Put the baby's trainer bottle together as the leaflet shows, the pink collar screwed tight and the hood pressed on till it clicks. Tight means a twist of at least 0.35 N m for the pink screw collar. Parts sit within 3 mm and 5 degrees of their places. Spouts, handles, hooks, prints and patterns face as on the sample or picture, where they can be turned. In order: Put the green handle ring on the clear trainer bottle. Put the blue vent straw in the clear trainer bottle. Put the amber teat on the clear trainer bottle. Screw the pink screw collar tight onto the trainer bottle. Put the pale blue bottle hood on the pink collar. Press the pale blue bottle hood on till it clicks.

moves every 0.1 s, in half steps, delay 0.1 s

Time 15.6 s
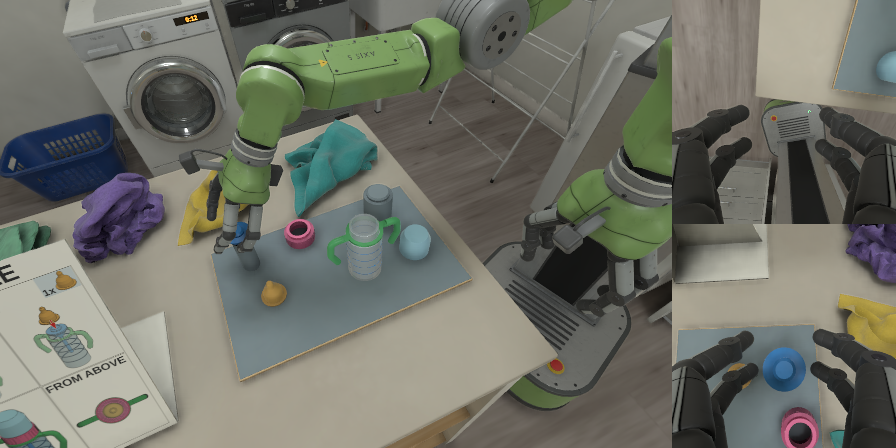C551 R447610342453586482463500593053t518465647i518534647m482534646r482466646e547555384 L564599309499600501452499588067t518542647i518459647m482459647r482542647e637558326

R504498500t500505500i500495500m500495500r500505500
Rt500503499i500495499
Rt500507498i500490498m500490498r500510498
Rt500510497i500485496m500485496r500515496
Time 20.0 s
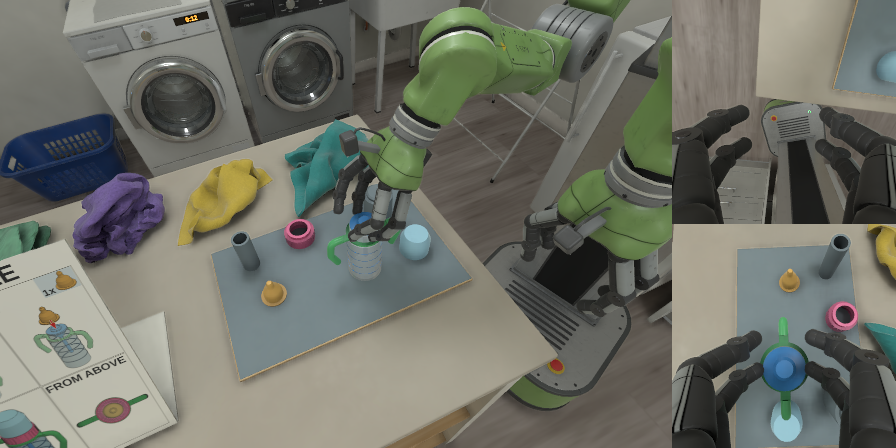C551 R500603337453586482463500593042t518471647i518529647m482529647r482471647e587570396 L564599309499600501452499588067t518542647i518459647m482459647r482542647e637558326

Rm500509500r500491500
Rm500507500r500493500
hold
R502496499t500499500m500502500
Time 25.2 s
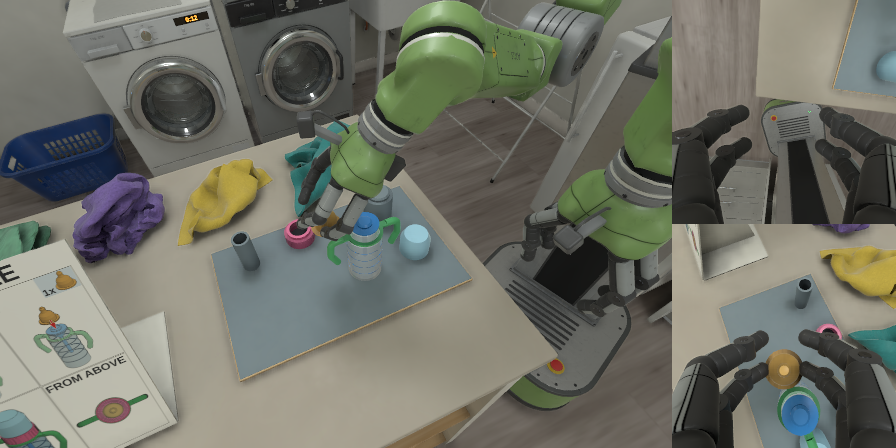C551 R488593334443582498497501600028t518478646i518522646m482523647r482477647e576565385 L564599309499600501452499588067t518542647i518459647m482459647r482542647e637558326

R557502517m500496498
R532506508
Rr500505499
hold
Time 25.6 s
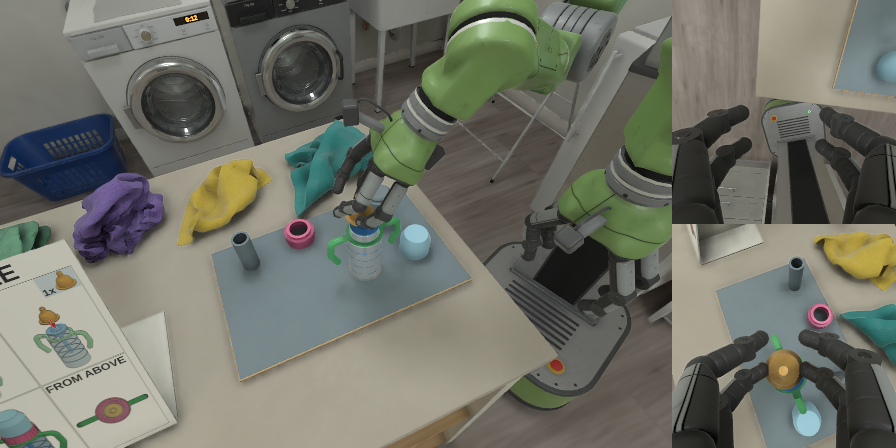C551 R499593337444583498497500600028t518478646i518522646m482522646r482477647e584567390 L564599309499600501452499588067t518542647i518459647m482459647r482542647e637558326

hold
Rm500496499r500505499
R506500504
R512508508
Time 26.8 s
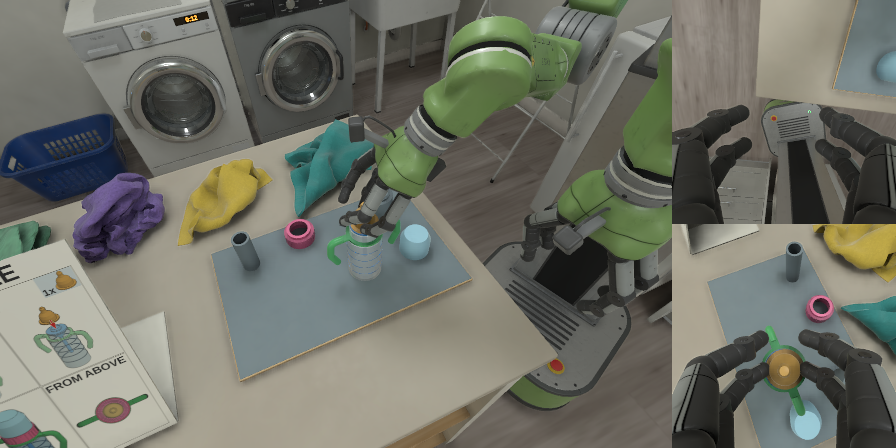C551 R500599338444583499497500600028t518478646i518522646m482523647r482478647e587569393 L564599309499600501452499588067t518542647i518459647m482459647r482542647e637558326

Rr500506498
Rt500495500i500505500m500499499r500501498
R503500501t500490500i500510500m500506499r500494498
Rt500485500i500515500m500514499r500486499
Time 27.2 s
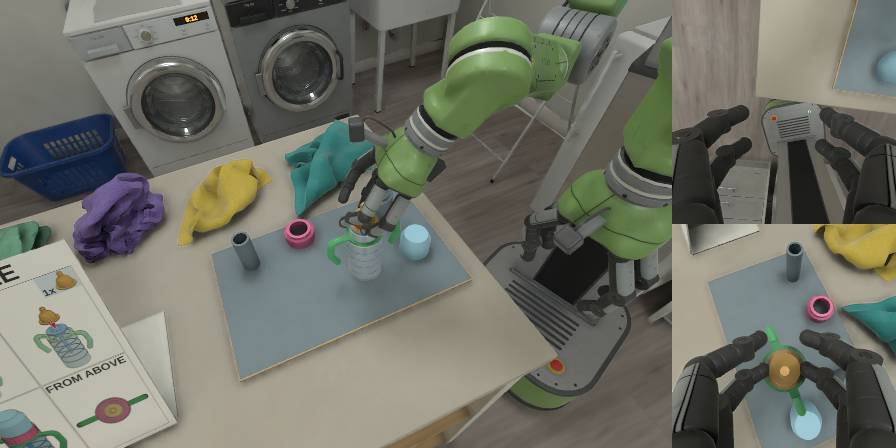C551 R500599338444583499498500600033t518475647i518524646m482524647r482477646e587569393 L564599309499600501452499588067t518542647i518459647m482459647r482542647e637558326

Rt500488500i500513500m500516500r500483500
Rm500511500r500488501
Rr500495501
Rm500501500
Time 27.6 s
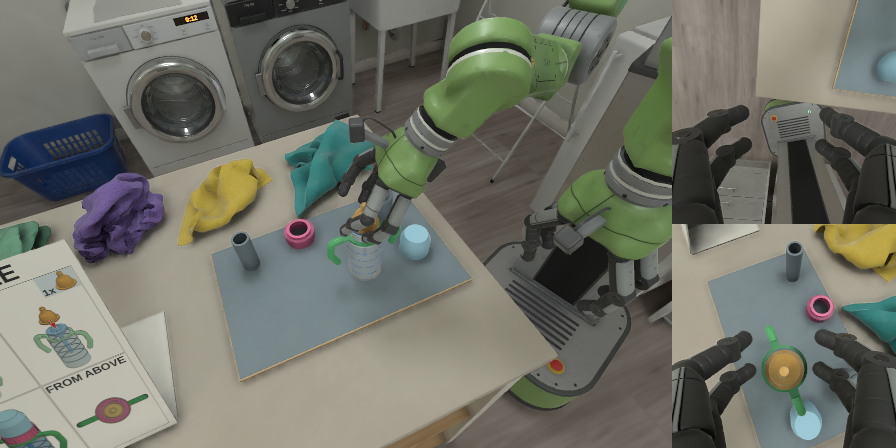C551 R500600338444583499498500600061t518462647i518539646m482539646r482461646e587569393 L564599309499600501452499588067t518542647i518459647m482459647r482542647e637558326

hold
R501488502
R497462503501498497500
R489450509501494493500
R475460519505486485500
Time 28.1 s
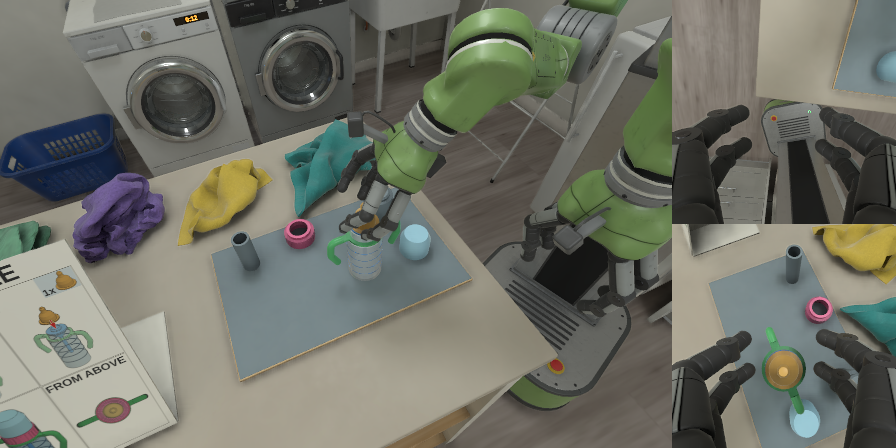C551 R500596339445583498497500600061t518461647i518539646m482539646r482461647e586568392 L564599309499600501452499588067t518542647i518459647m482459647r482542647e637558326

R465478525508478477500
R462490529507474475500
R460496530508474477500
R460500530508476477500
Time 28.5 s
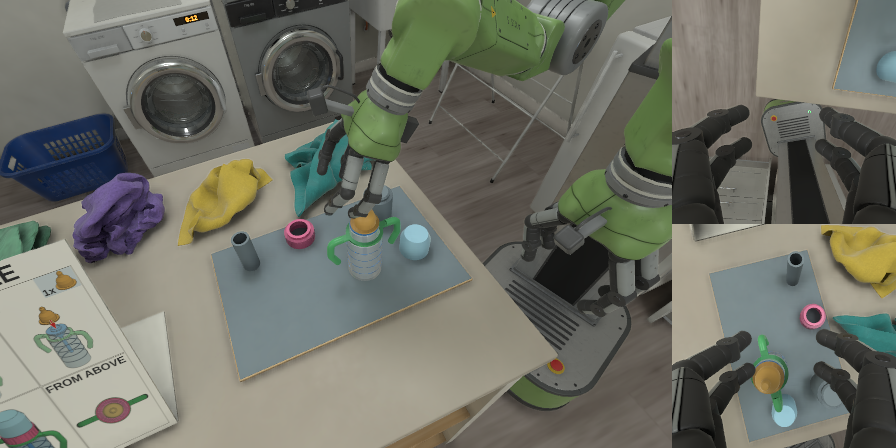C551 R493591343458591495482497598062t518461647i518539646m482539646r482461647e577562390 L564599309499600501452499588067t518542647i518459647m482459647r482542647e637558326

R462504529508476477500
R464508528508476477500
R464516528508476477500
R461526527508474477500
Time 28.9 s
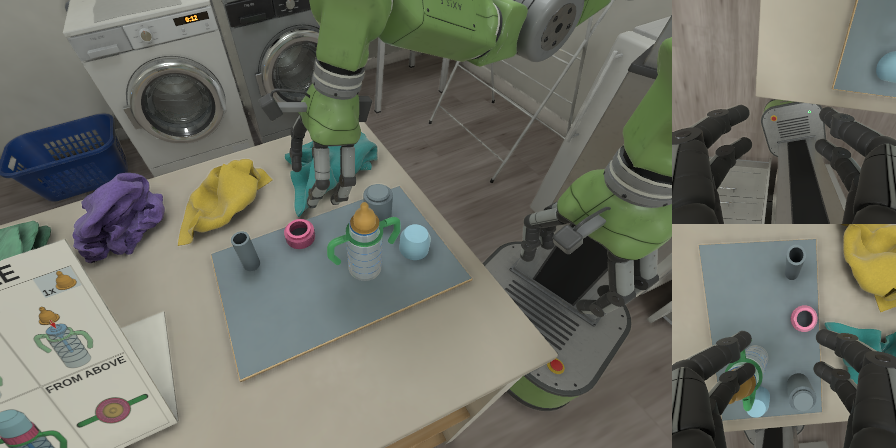C551 R485592349476597494463496593062t518461647i518539646m482539646r482461647e565555388 L564599309499600501452499588067t518542647i518459647m482459647r482542647e637558326

R463542526509474479500
R465562525509478481500
R472580520506482484500
R480588515504486490500
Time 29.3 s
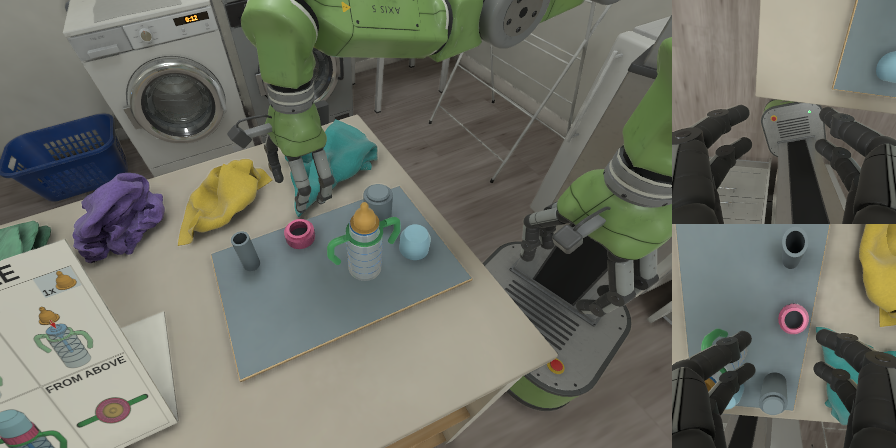C551 R477602355494600498446498584062t518461647i518539646m482539646r482461647e551548387 L564599309499600501452499588067t518542647i518459647m482459647r482542647e637558326

R490586508502492495500
R497570503500496500500
R503548501
R504522500
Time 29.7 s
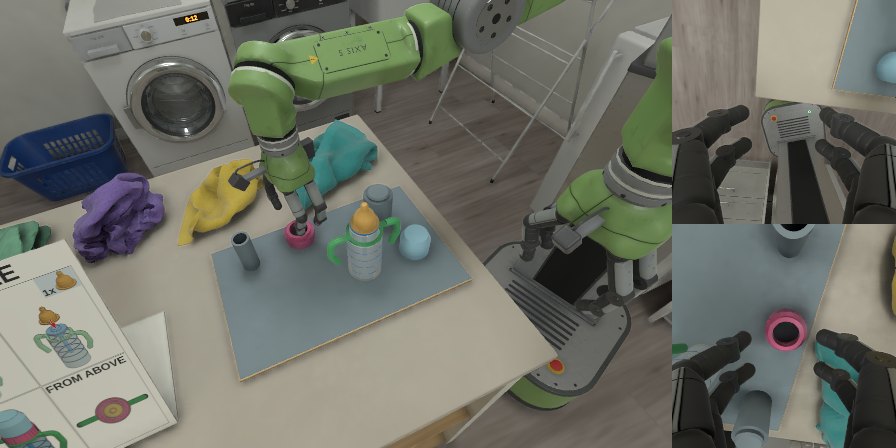C551 R473621357501600500440500580062t518461647i518539646m482539646r482461647e545550386 L564599309499600501452499588067t518542647i518459647m482459647r482542647e637558326

hold
hold
R502498499
hold
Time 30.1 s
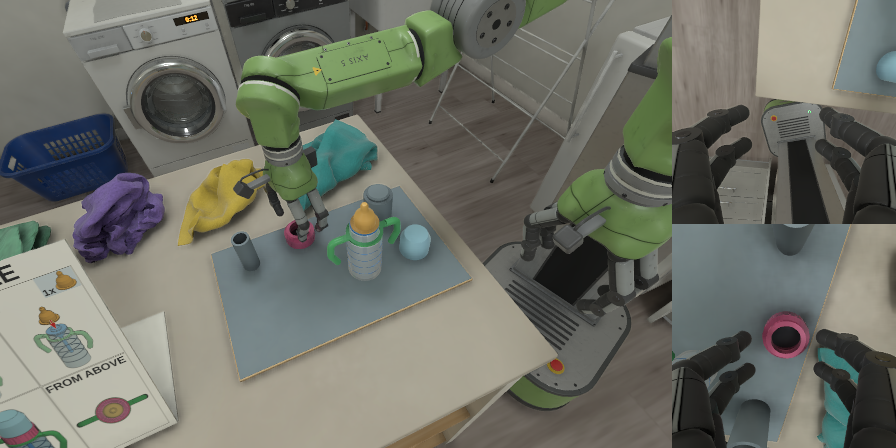C551 R473624357499600500440500580062t518461647i518539646m482539646r482461647e545551386 L564599309499600501452499588067t518542647i518459647m482459647r482542647e637558326

R502506499t500501500i500499500m500499500r500501500
R498522501t500505500i500493500m500493500r500507500
R496536502t500501500i500499500m500499500r500501500
R496538502500500500500t500504500i500494500m500494500r500506500
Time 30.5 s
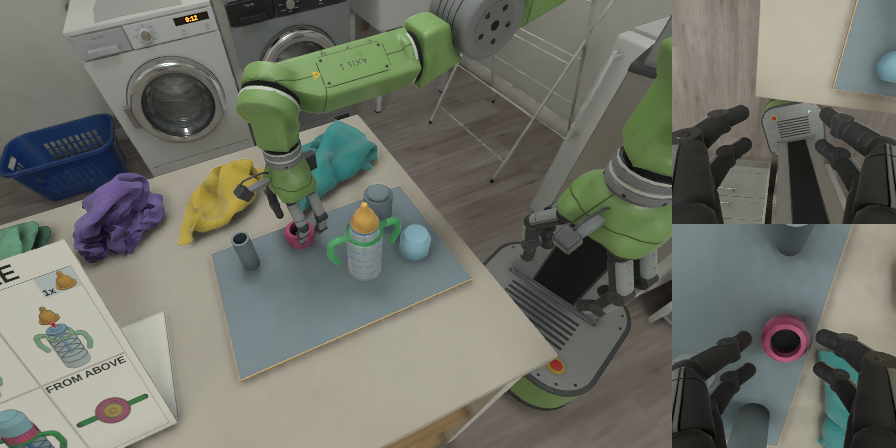C551 R473626357499600500440500580058t518463647i518537646m482537646r482463647e545552386 L564599309499600501452499588067t518542647i518459647m482459647r482542647e637558326

R500530500t500499500i500501500m500501500r500499500
hold
R504502500
hold
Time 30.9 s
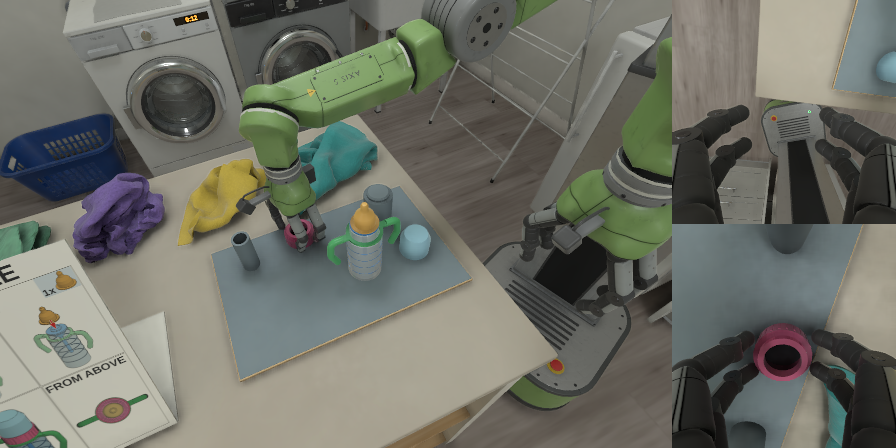C551 R472633358500600500440500580055t518464647i518535646m482535646r482465647e542552385 L564599309499600501452499588067t518542647i518459647m482459647r482542647e637558326

hold
Rt500504500i500496500m500496500r500505500
Rt500505500i500495500m500495500
Rt500505500r500505500
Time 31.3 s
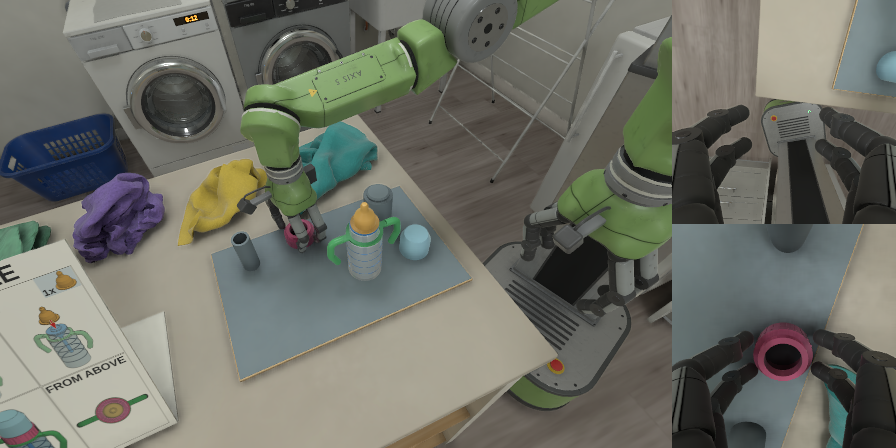C551 R472633358500600500440500580055t518464647i518536646m482535646r482465647e543552385 L564599309499600501452499588067t518542647i518459647m482459647r482542647e637558326

Rt500505500i500495500m500496500r500505500
Rt500505500i500495500m500496500r500505500
Rt500505500i500500501m500496500r500505500
Rt500503499i500495499m500496499r500505499
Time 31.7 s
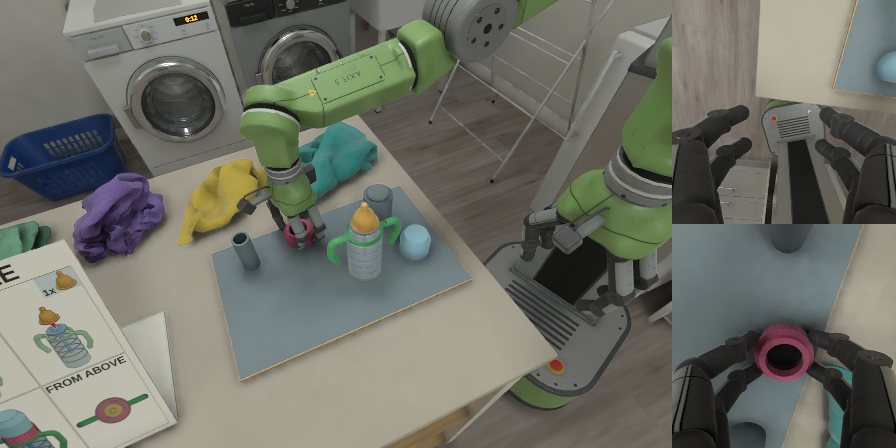C551 R472633358500600500440500580045t518470647i518531647m482531646r482470647e543552385 L564599309499600501452499588067t518542647i518459647m482459647r482542647e637558326

Rt500512497i500481495m500483496r500517495
Rt500520493i500468489m500470490r500528489
Rt500523492i500466487m500467488r500532487
R502490499 L499498503500492504500
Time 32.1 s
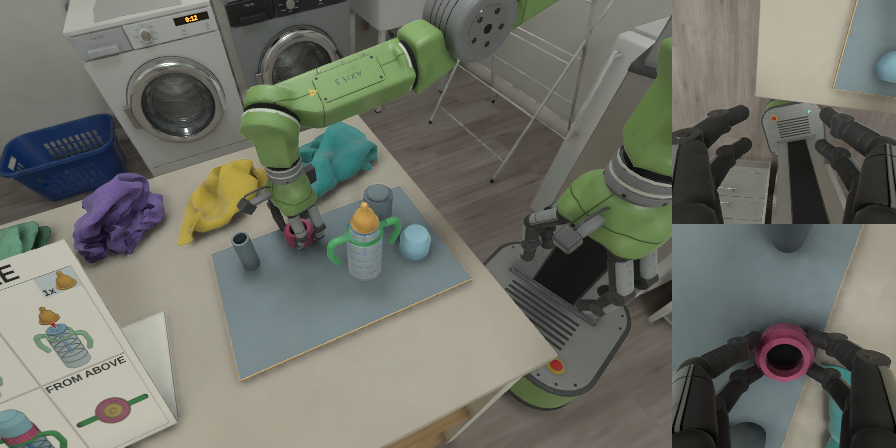C551 R472633358500600500440500580041t519472646i518529646m482528646r482472646e543552385 L564599309499600501452499588067t518542647i518459647m482459647r482542647e637558326

R504476498 L490494513498470512500
R504458500 L481496523500446522500
R504438500 L472502531503426529500
R508422499 L465510536510416535500
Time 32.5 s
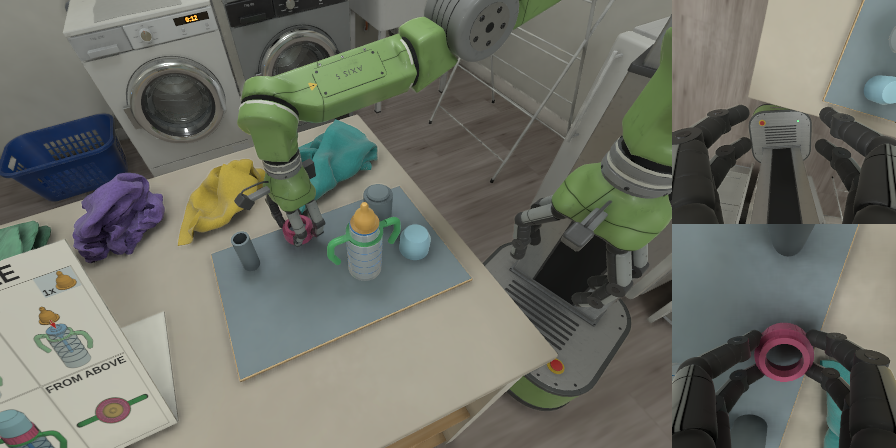C551 R472627357499600500440500580040t519473646i518529646m482528646r482473646e544551386 L560599312488599499429492570067t518542647i518459647m482459647r482542647e639565328

R513410495 L463516537515412537500
R518404490502498499500 L463518537522412538500
R524406486502496499500 L463520537529414538500
R535410481502494499500e517460493 L463520537534416540500
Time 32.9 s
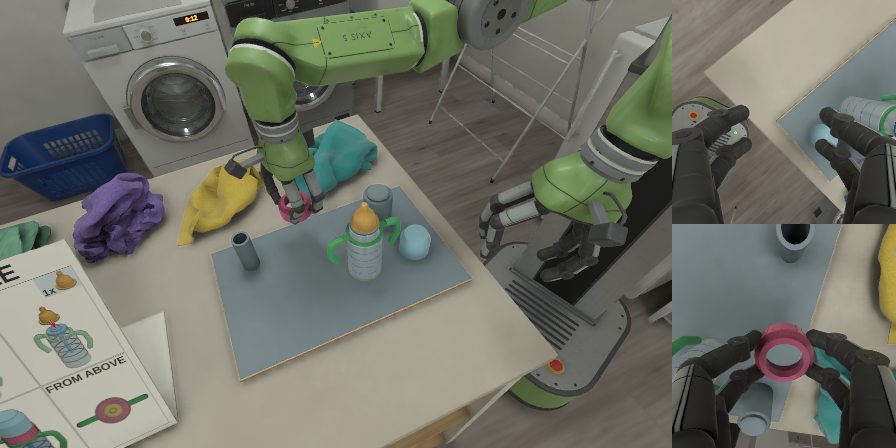C551 R474610356499600500440500580040t519473646i518529646m482528646r482473646e547548386 L552601319467594495407468520067t518542647i518459647m482458647r482542647e643574331

R548416474501492497500e525464492 L463520537538420540500e520520507
R560428466501490497500e530474490 L463522537544422542500e519510505
R569446458499490498500 L463524537548424543500e540518507
R578464454501488497500 L463526537553430545500
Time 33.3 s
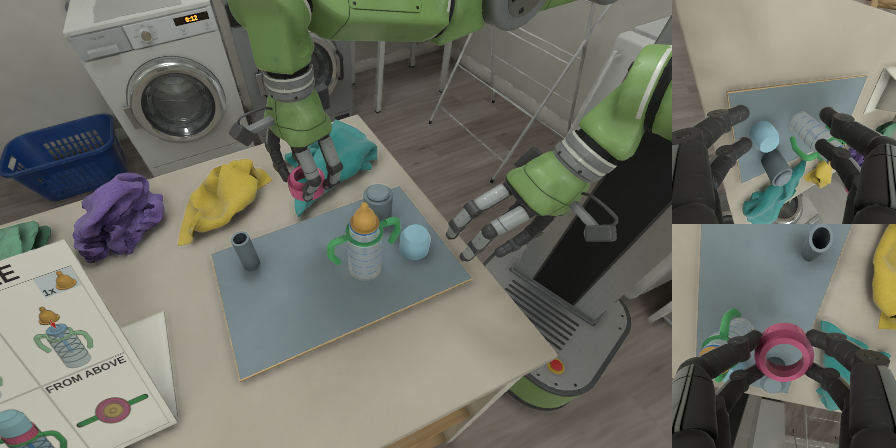C551 R483592351499600500435499576040t519473646i518528646m482528646r482473646e553541384 L542606327444583493428448454067t518542647i518459647m482458647r482542647e650579333

R580472454502486499500e546484490 L463524537558434545500e520512502
R575482456502488499500 L463526535560438544500
R560496466499490498500 L463530537564442545500
R538504478499494498500 L465530536563452541500
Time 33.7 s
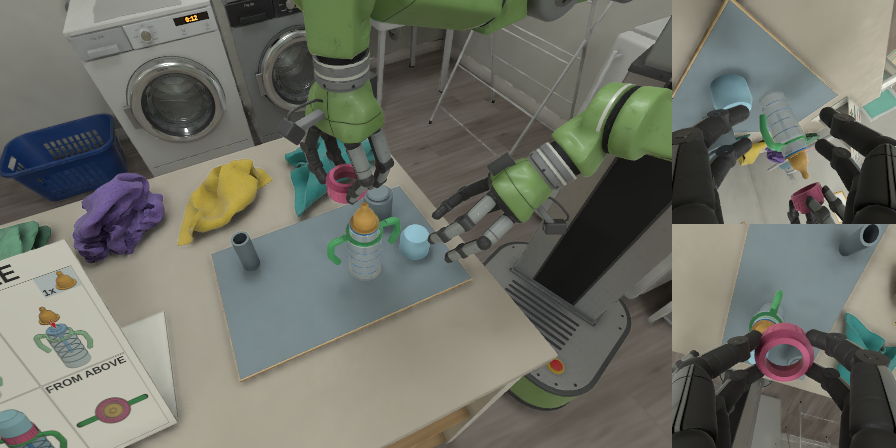C551 R499586341498600500429499570040t519473646i518528646m482528646r482473646e563540383 L533610335425565490479462410067t518542647i518458647m482458647r482542647e656583335

R518504490 L473528529551466533500
L482526518535478522500
L493516509517490510500
hold
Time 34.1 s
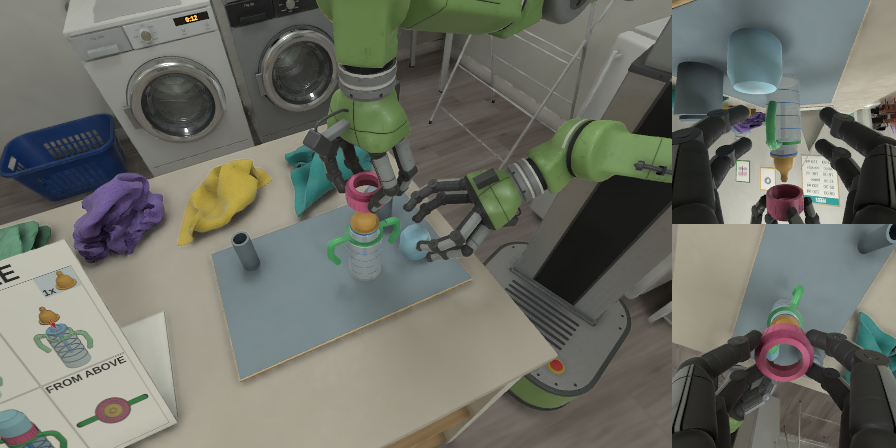C551 R504587338499600500427499568040t519473646i518528646m482528646r482473646e566541382 L526616341413549489513499401067t518542647i518458647m482458647r482542647e657585335

hold
hold
hold
hold
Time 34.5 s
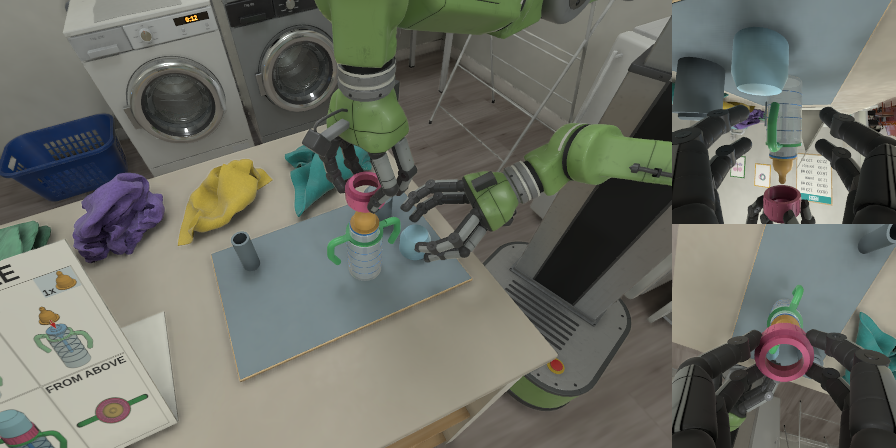C551 R504587338499600500427500568040t519473646i518528646m482528646r482473646e566540382 L526617341413548489513500401067t518542647i518458647m482458647r482542647e657585335

L503498497
hold
hold
hold
R502516499 L480502498
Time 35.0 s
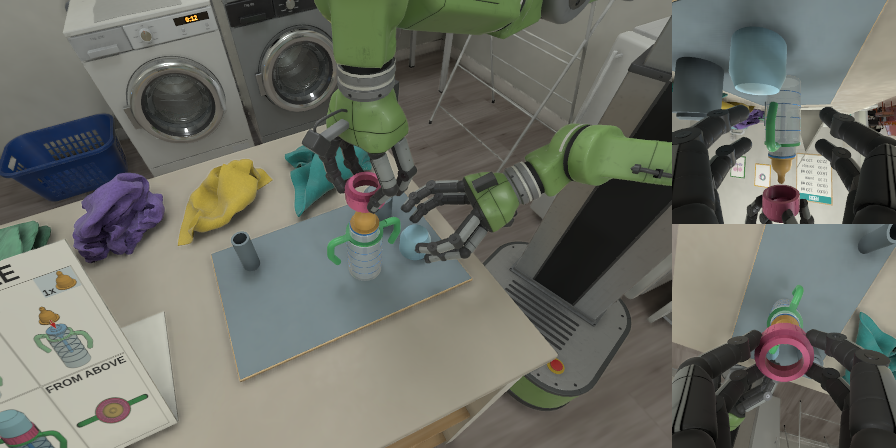C551 R504587338499600500427500568040t519473646i518528646m482528646r482473646e566540382 L526617341413548489513500401067t518542647i518458647m482458647r482542647e657585335

R497536499 L457506496
R496554500 L446506494
R498558501t499522492i501468487m501469488r501531488 L445510493
R503548501 L450508495
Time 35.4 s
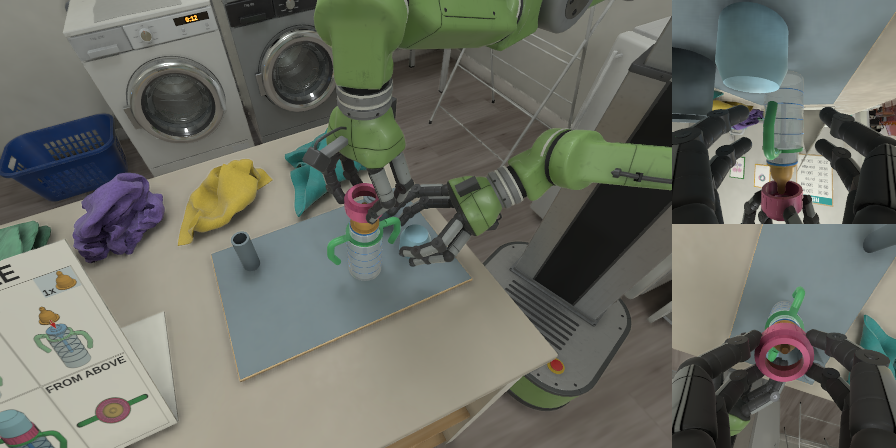C551 R503594338500600500427500568040t519473646i518528646m482528646r482473646e565544382 L518618340413548489513500401067t518542647i518458647m482458647r482542647e649584336

R504530500 L462504496
R504520500 L481500497
R504514500i501468487m501469487r501531488 L497498499
R504508500i501468487m501469487r501531488
